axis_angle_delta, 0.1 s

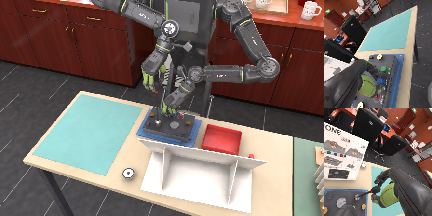R 475 7 1082, 1 1 -100, 90 -44 0, 30, tips 15 24 124, 24 69 126, 7 69 125, -10 40 66, -21 39 60. L 391 48 862, 0 0 -100, -71 70 1, 15, tips 15 -32 124, 23 -61 125, 6 -61 125, -10 -40 59, -21 -39 54. Base. Camera 1281 319 1789, -68 -24 -69, -32 95 -2

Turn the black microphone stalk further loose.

right position: -0.1 0.1 0.0; rotation: -0.01 0.01 -1.00 29.5; gripper: 2.4; thumb: 0.0 0.5 0.0; index: 0.0 -0.6 0.0; middle: 0.0 -0.4 0.0; ring: 0.0 0.0 -0.1; little: 0.0 0.0 0.0
left position: 0.0 0.0 0.4; rotation: -0.70 -0.70 -0.14 0.2; gripper: 0.0; thumb: 0.1 -1.6 -0.5; index: -0.1 0.7 -0.2; middle: -0.1 0.7 -0.3; ring: 0.0 -0.1 -0.2; little: 0.0 -0.1 -0.1
base: 0.0 0.0 0.0
